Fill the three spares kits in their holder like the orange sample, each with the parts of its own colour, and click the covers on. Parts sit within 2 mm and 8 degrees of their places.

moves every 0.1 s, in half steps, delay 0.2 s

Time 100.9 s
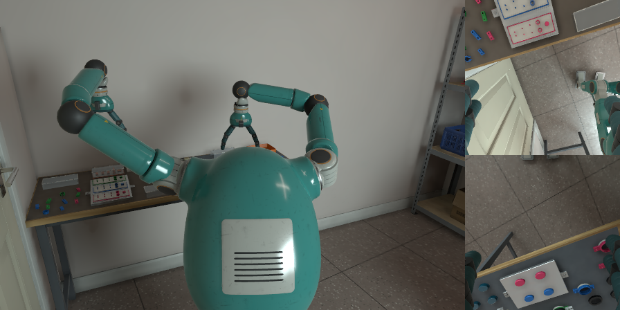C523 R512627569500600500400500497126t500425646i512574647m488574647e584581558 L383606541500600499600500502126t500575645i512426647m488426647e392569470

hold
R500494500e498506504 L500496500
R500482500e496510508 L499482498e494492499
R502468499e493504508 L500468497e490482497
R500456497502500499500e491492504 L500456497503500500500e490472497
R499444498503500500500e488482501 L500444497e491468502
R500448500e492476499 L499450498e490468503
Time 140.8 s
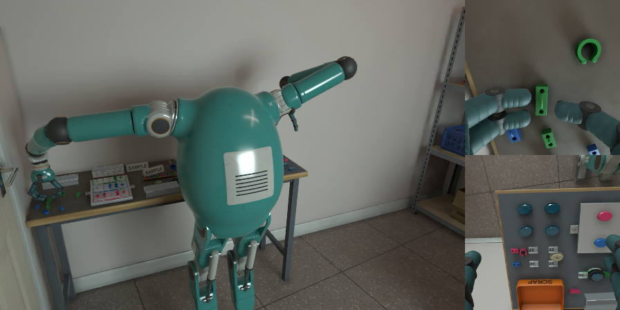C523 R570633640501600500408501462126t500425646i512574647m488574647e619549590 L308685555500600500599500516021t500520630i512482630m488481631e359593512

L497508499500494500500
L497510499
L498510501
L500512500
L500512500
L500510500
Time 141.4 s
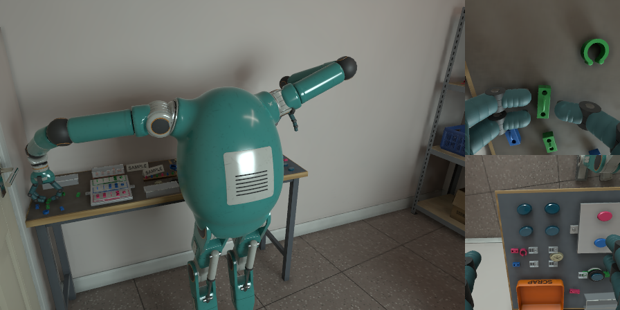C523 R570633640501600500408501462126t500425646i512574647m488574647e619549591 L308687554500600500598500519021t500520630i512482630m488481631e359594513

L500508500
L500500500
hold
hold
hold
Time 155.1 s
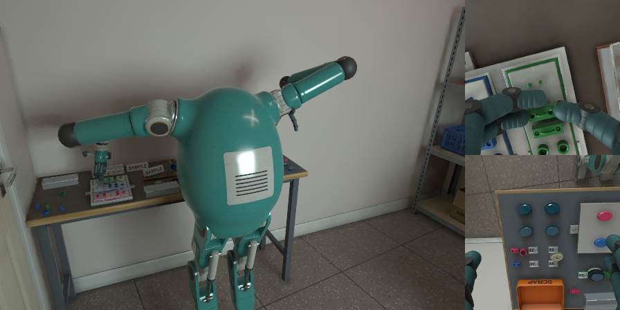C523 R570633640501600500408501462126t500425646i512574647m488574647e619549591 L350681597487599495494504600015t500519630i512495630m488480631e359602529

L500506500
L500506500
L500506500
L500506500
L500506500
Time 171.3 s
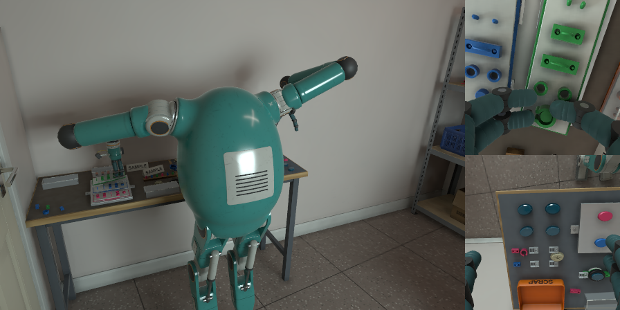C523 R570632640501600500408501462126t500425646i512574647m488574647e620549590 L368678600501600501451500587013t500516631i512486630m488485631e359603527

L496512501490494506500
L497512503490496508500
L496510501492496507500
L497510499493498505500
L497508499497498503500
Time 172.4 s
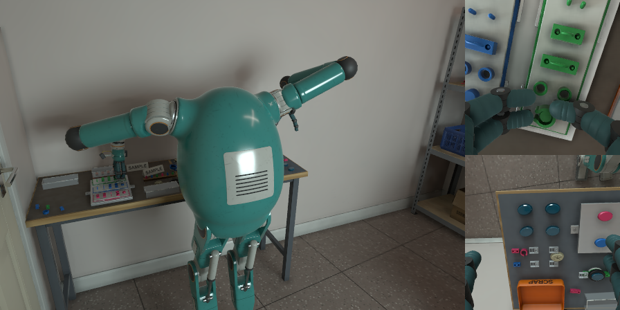C523 R570632640501600500408501462126t500425646i512574647m488574647e620549590 L368682602493599490448505585013t500515631i512486630m488484632e361608536

L499506496494500502500
L499506498495500504500
L499506498
L501504497t500502501i500498501m500498500
Lt500507500i500495500m500495499
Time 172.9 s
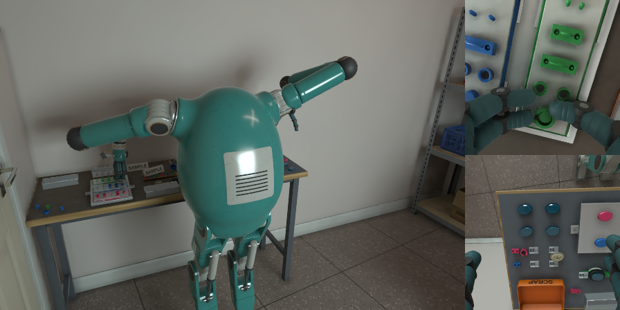C523 R570633640501600500408501462126t500425646i512574647m488574647e620549590 L368683602490599487448506585013t500515631i512486630m488484632e361608538

Lt500508499m500496499
L502502499t500508499
Lt500506500
hold
Lt500504501
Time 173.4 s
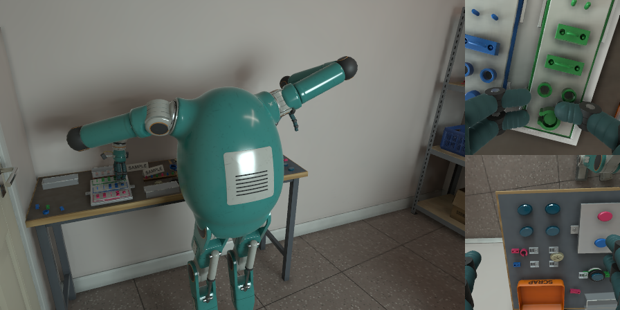C523 R570632640501600500408501462126t500425646i512574647m488574647e620549590 L369683601491599487448507585023t500520628i512481631m488480631e361609538

hold
Lt500504502
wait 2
Lt500503503
L500502504
L499502503500502500500
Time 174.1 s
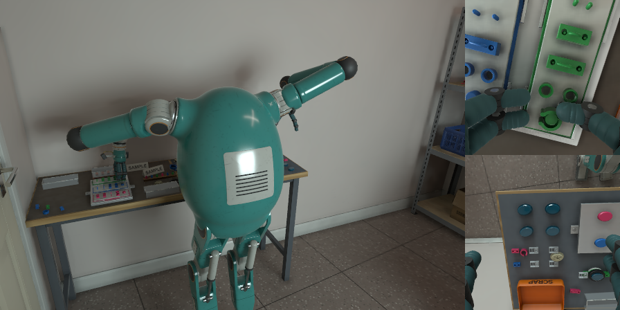C523 R570632640501600500408501462126t500425646i512574647m488574647e620549590 L369683601490599487448507585024t500521628i512481631m488480631e361609538

L499502503500506500500
L496502501500512500500
L496502501500520500500
L496502501500524500500t500503503
L496502501500524500500
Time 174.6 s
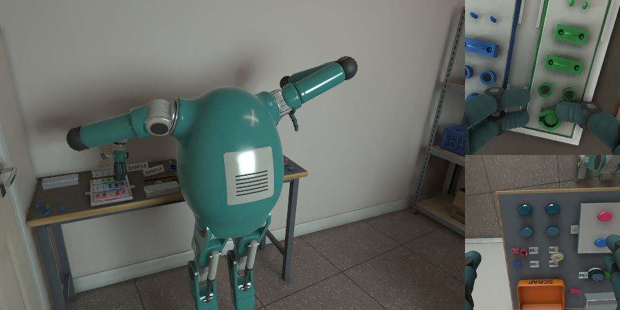C523 R570633640501600500408501462126t500425646i512574647m488574647e620549590 L369683601490599487452506587023t500521629i512481631m488480631e361608537

L494502502500524500500
L494502502500522500500
L494502500500522500500t500501501
L496500501500524500500
L496500501500522500500t500499500
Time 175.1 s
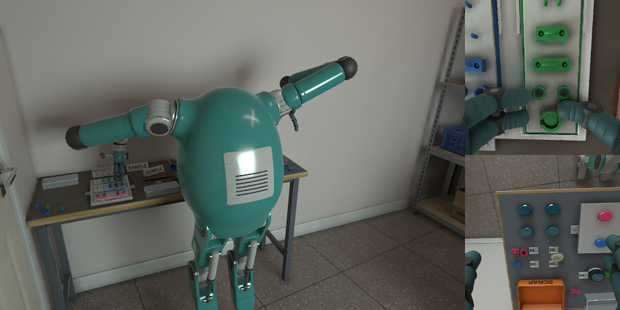C523 R570633640501600500408501462126t500425646i512574647m488574647e620549590 L368683601487599490472506596025t500523631i512481631m488480631e361607537

L497500503500518500500
L497500503500512500500t500499499
L499500503t500499499
Lt500499499
L501500502500500500500t500499499
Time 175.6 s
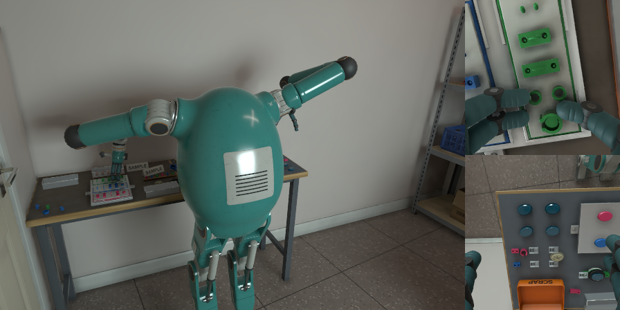C523 R570632640501600500408501462126t500425646i512574647m488574647e620549590 L367683601486599492490506599025t500522631i512480631m488480631e360606536

hold
Lt500502500i500498500m500498500
L500500500t500502500
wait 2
L500498500
L500492500
L500486500
L500480500
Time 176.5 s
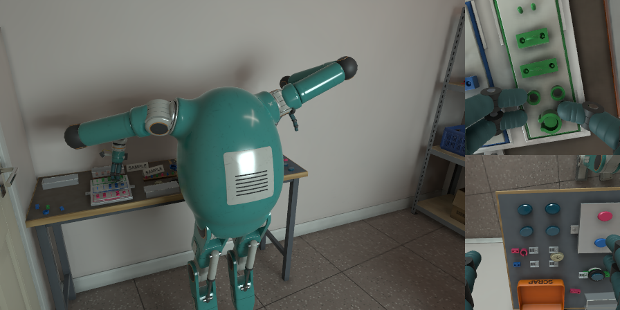C523 R570632640501600500408501462126t500425646i512574647m488574647e620549590 L367683601486599492490506599028t500523630i512478631m488478631e360606536

L499476496
L494472490500494500500
L484474476499486498500
L467476455501474497500
L451482436503462497500
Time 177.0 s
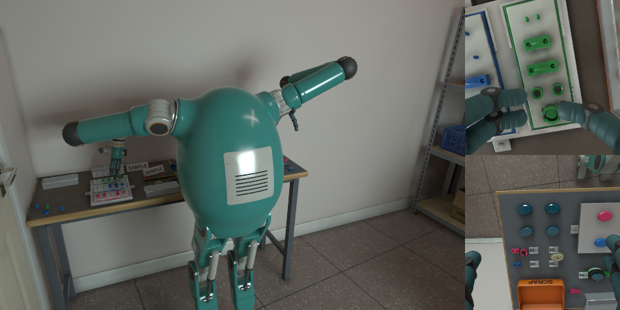C523 R570632640501600500408501462126t500425646i512574647m488574647e620549590 L366677601486599492488506599028t500523630i512478631m488478631e359603535

L440488420502450495500
L439494417504442494500
L436496416505438496500
L436498416505436496500
L437500417506434498500
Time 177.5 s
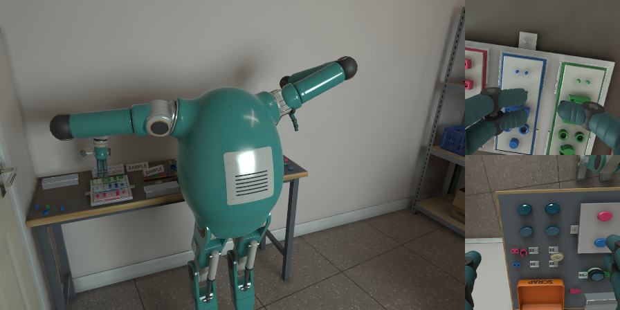C523 R570632640501600500408501462126t500425646i512574647m488574647e620549590 L353673583493599490451505587028t500523630i512478631m488478631e358591519

L439502417506432498500
L439502417507432497500
L438502415506434500500
L439504417506436500500
L439510417506438500500
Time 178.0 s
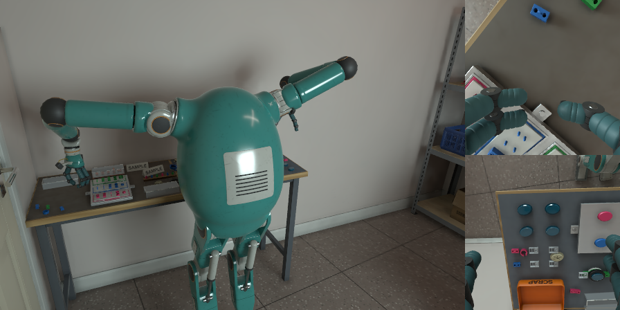C523 R570632640501600500408501462126t500425646i512574647m488574647e620549590 L336673560500600494409503541028t500523630i512478631m488478631e361574506

L438518415504442500500
L444528423503450501500
L457538440503460503500
L474544461503472501500
L489538483501486502500
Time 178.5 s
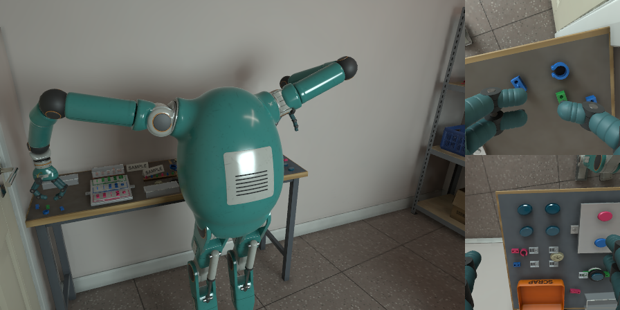C523 R570632640501600500408501462126t500425646i512574647m488574647e620549590 L319676537501600499401501485028t500523630i512478631m488478631e362569503

L499526496
L501512502500500500500
hold
hold
hold
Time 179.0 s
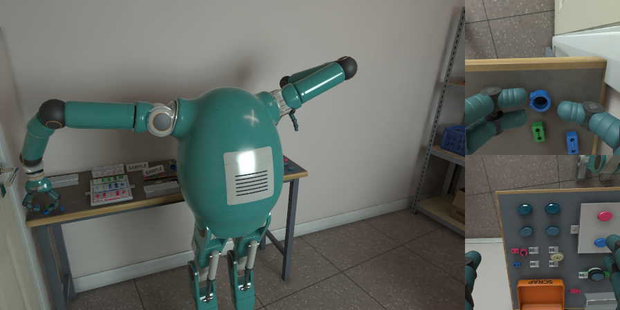C523 R570632640501600500408501462126t500425646i512574647m488574647e620549590 L315685532500600500404500472028t500523630i512478631m488478631e362576502

hold
L501504502500502500500
L500508504500504500500
L499512503
L500512500
L500512500
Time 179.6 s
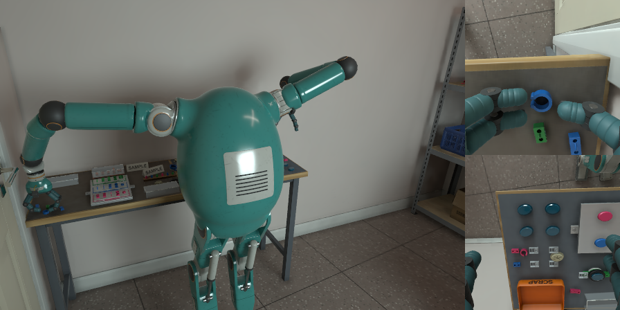C523 R570632640501600500408501462126t500425646i512574647m488574647e620549590 L315686532500600500403501474028t500523630i512478631m488478631e361577502

L500510500
L500508500
L500500500
hold
hold
hold
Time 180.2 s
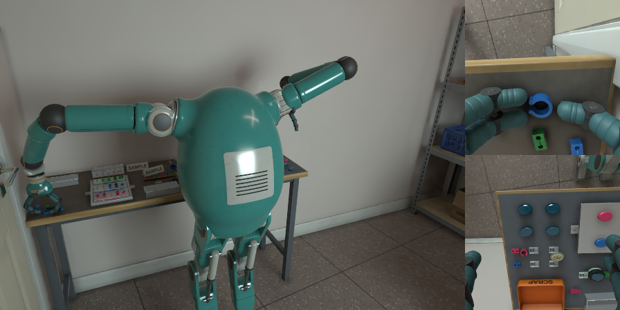C523 R570633640501600500408501462126t500425646i512574647m488574647e620549590 L315688532500600500403500474028t500523630i512478631m488478631e361579502

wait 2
Lt500497500i500502500m500502500
Lt500494500i500505500m500505500
Li500505500m500505500
Li500505500m500505500
Lt500498500i500505500m500505500
Lt500503500i500500499m500505500
Li500499500m500505500
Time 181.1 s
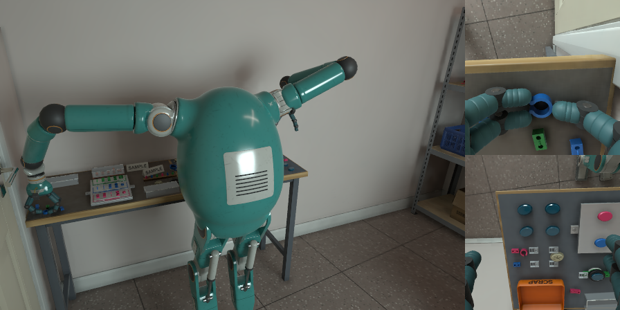C523 R570632640501600500408501462126t500425646i512574647m488574647e620549590 L315688532500600500403500474018t500518630i512482631m488483631e361579502

Lt500499499i500502499m500500499
Li500503499m500500499
L500496500t500497499
L500490500
L500482500t500498499
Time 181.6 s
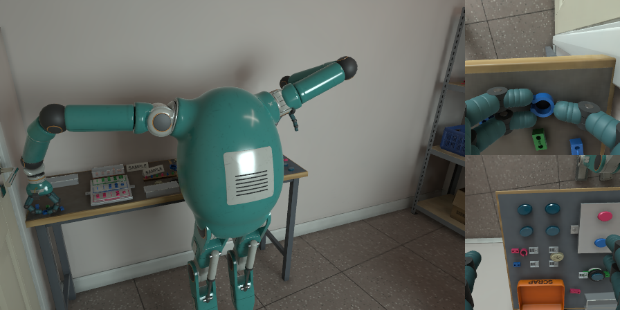C523 R570632640501600500408501462126t500425646i512574647m488574647e620549590 L315688532500600500403500474016t500519629i512483630m488487630e361579502

L500478500i500503499
L500482500m500501500
hold
hold
L503488503500504500500
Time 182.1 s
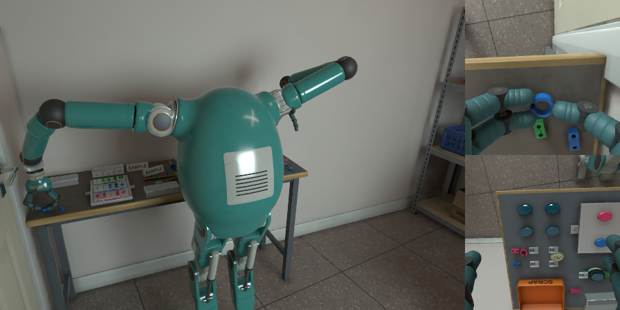C523 R570632640501600500408501462126t500425646i512574647m488574647e620549590 L315684532500600500403500474016t500518629i512484630m488487630e362575502

L512474508500510500500
L529466525498520501500
L549466541498528501500
L562474553500536500500
L571482560500544500500
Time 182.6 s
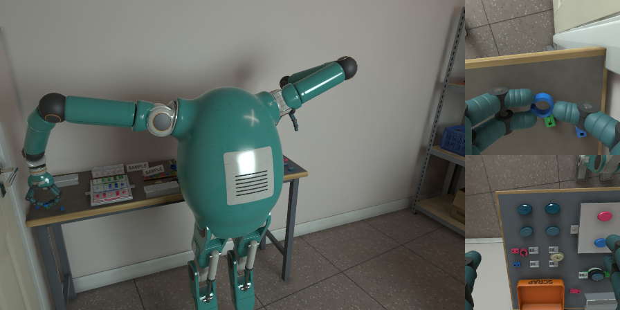C523 R570632640501600500408501462126t500425646i512574647m488574647e620549590 L317680534500600500402500479015t500518629i512484630m488488630e362570503

L575490563500550500500
L575494565500552500500
L575498563500552500500
L575498563500554500500
L575500563500554500500
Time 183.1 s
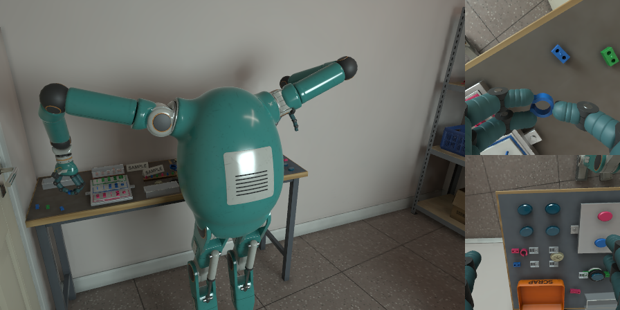C523 R570633640501600500408501462126t500425646i512574647m488574647e620549590 L338675551500600499403500524015t500518629i512484630m488488630e363564504

L575500565500554500500
L573502565500552500500
L575502565500550500500
L577506564500548500500
L574510561500544500500
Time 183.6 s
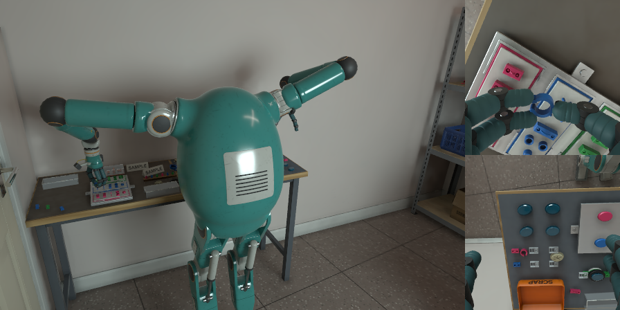C523 R570632640501600500408501462126t500425646i512574647m488574647e620549590 L359675569500600499427500569015t500518629i512484630m488488630e360577506

L562514553502534499500
L547518542502524499500
L529524525500514500500
L513524510498506501500
L503514501
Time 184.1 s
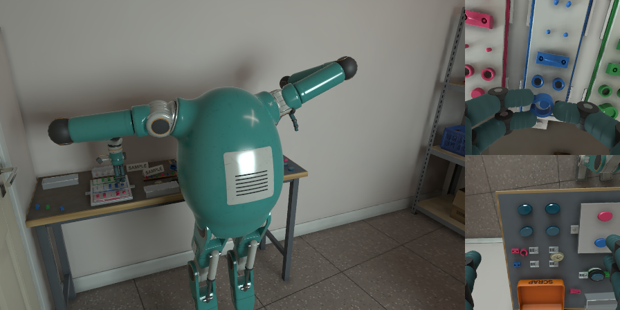C523 R570632640501600500408501462126t500425646i512574647m488574647e620549590 L377678584500600500457500590015t500518629i512484630m488488630e358596516

hold
hold
hold
hold
L500504500502498499500
L500508500502494499500
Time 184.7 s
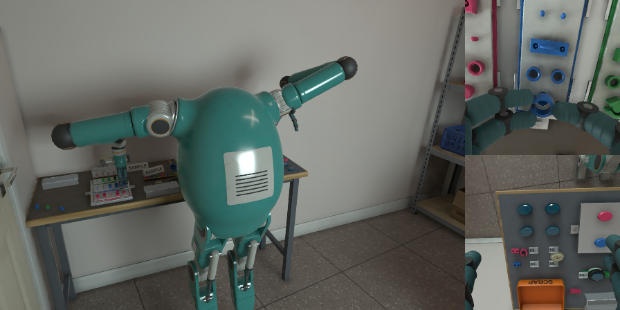C523 R570632640501600500408501462126t500425646i512574647m488574647e620549590 L378681585500600499460500591015t500518629i512484630m488488630e359600518

L500508500
L501506502
L500504500
L500504500
L500504500
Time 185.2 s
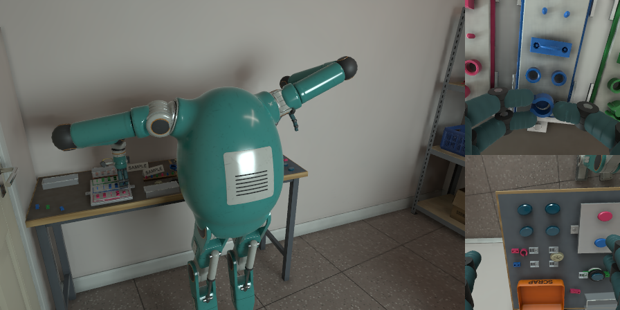C523 R570632640501600500408501462126t500425646i512574647m488574647e620549590 L378683586500600500457500590015t500518629i512484630m488488630e359601518

L500504500
hold
L500500500
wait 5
Lt500499500
Li500501500
Lt500501500i500499500
Lt500502500i500498500m500498500
Lt500503500i500497500m500497500
Lm500497500
Lt500501500i500499500m500496500
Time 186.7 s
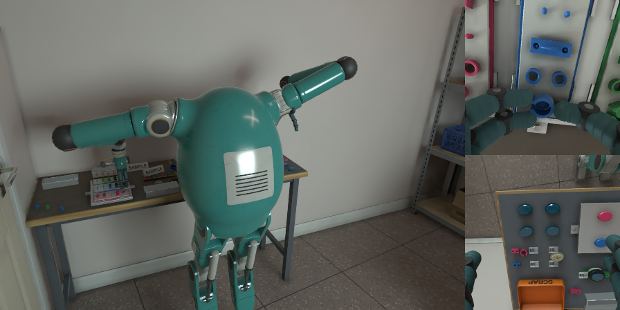C523 R570633640501600500408501462126t500425646i512574647m488574647e620549590 L378683586500600500457500590018t500519629i512482630m488487630e359601518

Lm500496500
hold
Lt500499500
L500498500
L500492500
L500486500t500498500i500502500m500501500
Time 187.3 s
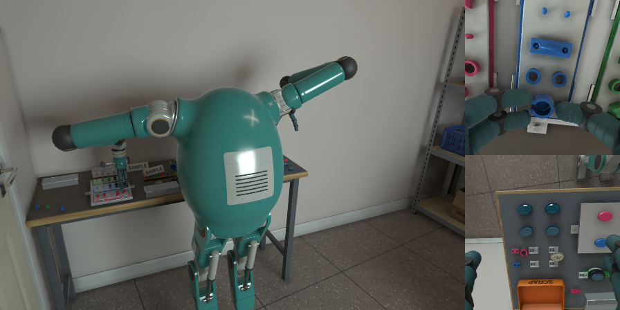C523 R570632640501600500408501462126t500425646i512574647m488574647e620549590 L378683586500600500457500590022t500521629i512481631m488482630e359601518

L499486498498506501500t500495500i500505500m500505500
L499488496498514501500
L499492496500512500500t500496500i500505500m500505500
L499498498t500497500i500505500m500505500
Li500505500m500505500
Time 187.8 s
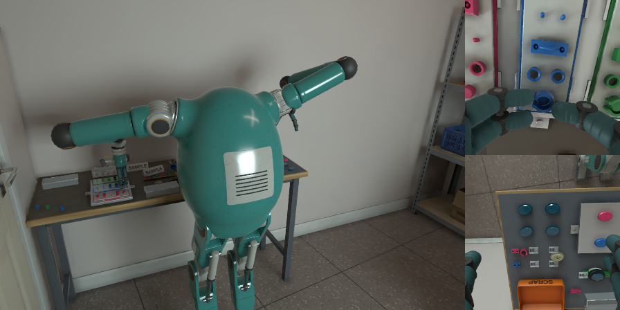C523 R570632640501600500408501462126t500425646i512574647m488574647e620549590 L378680585500600499462500592015t500516629i512484631m488485630e359599518

Lt500497500i500505500m500505500
L500504500t500497500i500505500m500505500
L500510500t500496500i500505500m500505500
L500514500t500496500i500505500m500505500
L502516499t500496501m500503500
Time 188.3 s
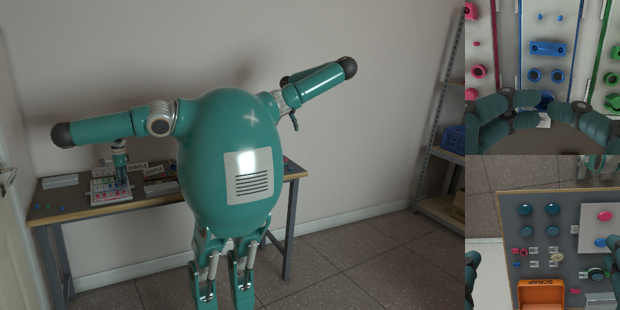C523 R570632640501600500408501462126t500425646i512574647m488574647e620549590 L378680585500600500464500593005t500513629i512490631m488491630e359599517

L501522497t500497501m500500501
L501526497t500497501m500498501
L499530498t500501501i500500501m500500501
L499530498t500499499i500503499m500503499
L500530496t500497498i500504499m500505499
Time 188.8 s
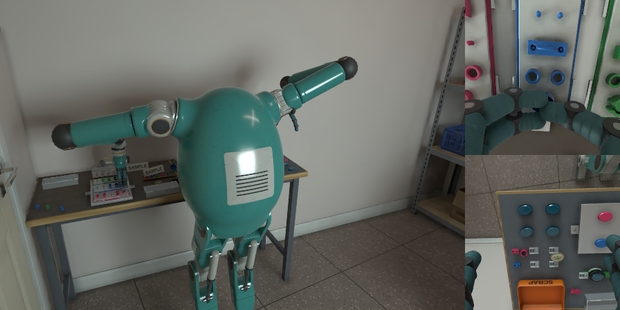C523 R571633640501600500408500462126t500425646i512574647m488574647e620549590 L378682585500600500464499593000t500506628i512496629m488496629e359600518

hold
hold
hold
hold
L499508496
L499492496
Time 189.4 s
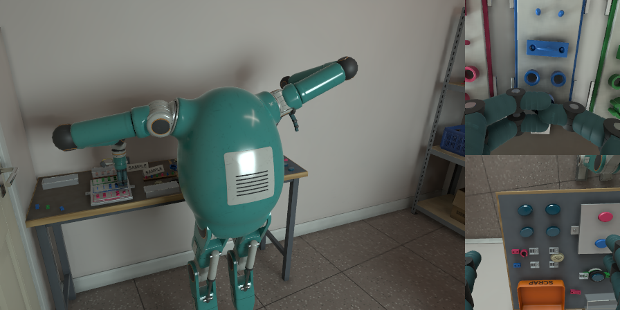C523 R571633640501600500408500462126t500425646i512574647m488574647e620549591 L378683585499600501464499593000t500505625i512499626m488499626e359601518

L499480498
L499472498t500496498i500503499
L493470494500492500500m500503499
L483470490500482500500t500496498i500503499
L459474478500462500500t500502500i500497501m500497501
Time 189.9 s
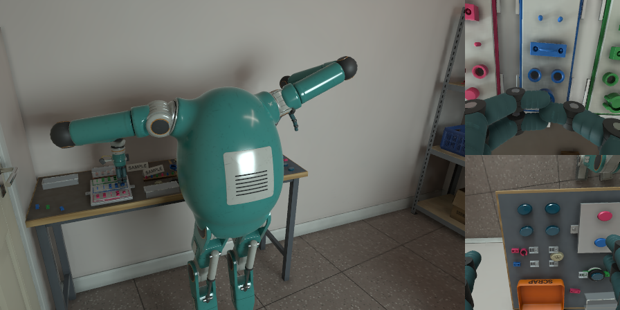C523 R570632640501600500408501462126t500425646i512574647m488574647e620549590 L378679585500600500463500593000t500506627i512499628m488499628e359598517

L438480464499444498500t500512502i500485502m500485502
L425488457501428497500t500520502i500479502m500479502
L419492455502418499500t500518502i500479501m500479501
L419496455502410499500
L420500456501408497500
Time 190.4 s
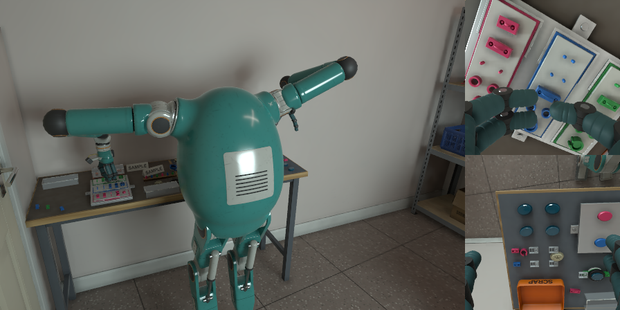C523 R570632640501600500408501462126t500425646i512574647m488574647e620549590 L363673576500600500423500564018t500519629i512484630m488484630e359585510

L422500456501408497500
L425500457500408500500
L428500460500406500500
L428502460502406499500
L425502457502406499500
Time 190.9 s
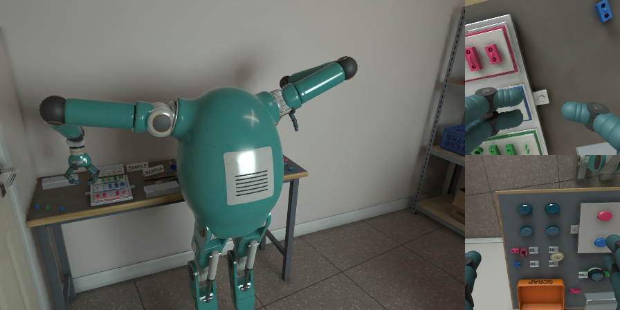C523 R570632640501600500408501462126t500425646i512574647m488574647e620549590 L343672566500600501400500490035t500527630i512474630m488474630e361574505

L425504457500408500500
L425506457500410500500
L423508458500410500500
L420514456500412500500
L422524456500416500500
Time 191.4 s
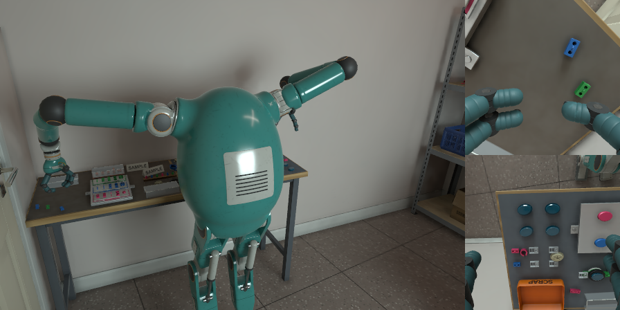C523 R570632640501600500408501462126t500425646i512574647m488574647e620549590 L320673553498600501453500412035t500527630i512474630m488474630e361573504

L436536463498430501500
L454544475499448503500
L476542488499470503500
L492530497499488503500
L497516499
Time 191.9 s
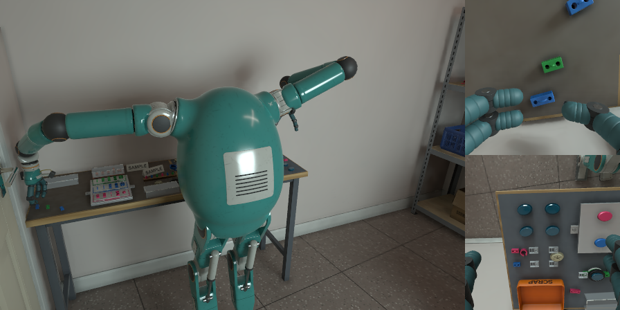C523 R570632640501600500408501462126t500425646i512574647m488574647e620549590 L303681543497600500516500401035t500527630i512474630m488474630e360588506

L500506500500500500500
hold
hold
hold
L500502500500498500500
L503506501
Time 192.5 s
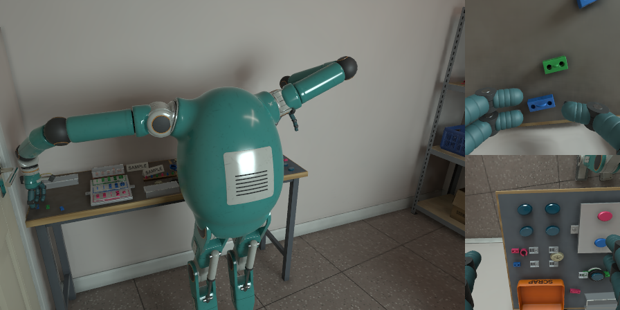C523 R570632640501600500408501462126t500425646i512574647m488574647e620549590 L303684543497600499519500402035t500527630i512474630m488474630e360592507

L503510501500498500500
L501512502
L498512501
L500510500
L500508500
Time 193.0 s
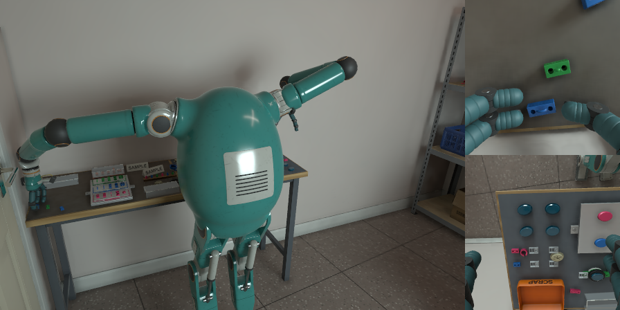C523 R570632640501600500408501462126t500425646i512574647m488574647e620549590 L303686543497600499520500402035t500527630i512474630m488474630e360593507

L500508500
L500508500
L500500500
hold
L500500500
